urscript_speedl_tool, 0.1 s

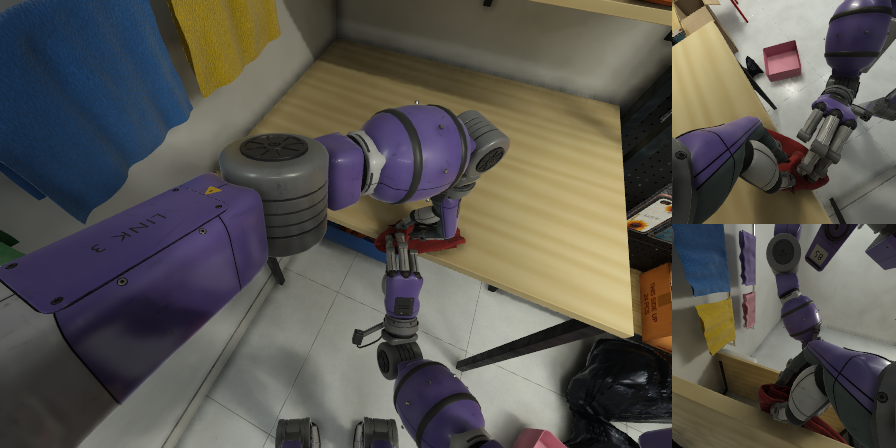R 112 511 274, 2 0 100, 0 -100 0, 20, tips 15 27 125, 24 59 126, 7 66 126, -10 40 66. L 140 500 298, -60 77 20, -69 -63 36, 0, tips 16 -34 126, 22 -52 126, 3 -48 125, -13 -47 122. Base. Head 0 58. Camera 1333, 0 85 53, 100 0 0

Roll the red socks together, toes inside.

speedl(in_tool([0.000, 0.000, 0.000, 0.00, 0.00, 0.00]), a=5) # right
rq_move(229) # right
set_thumb([0.000, 0.014, 0.000]) # right
set_index([0.000, -0.019, 0.001]) # right
set_middle([0.000, 0.000, 0.000]) # right
set_ring([0.000, 0.000, 0.000]) # right
speedl(in_tool([-0.001, 0.003, -0.003, 0.00, 0.00, 0.00]), a=5) # left
rq_move(255) # left
set_thumb([0.000, 0.000, 0.000]) # left
set_index([0.000, 0.000, 0.000]) # left
set_middle([0.000, 0.000, 0.000]) # left
set_ring([0.000, 0.000, 0.000]) # left
set_base([0.000, 0.000, 0.00])
set_head([0.00, 0.00])
